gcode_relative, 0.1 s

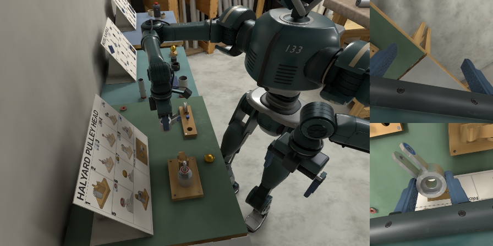R 438 -180 170, -1 -1 -100, 49 87 -1, 46. L 350 248 214, -1 0 -100, 0 100 0, 110. Base. Camera 773 333 746, -46 -55 -69, -75 66 -2

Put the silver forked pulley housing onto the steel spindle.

T1 G91 G1 X7.1 Y22.2 Z6.9 A0.2 B0.2 C7.8 S35.7
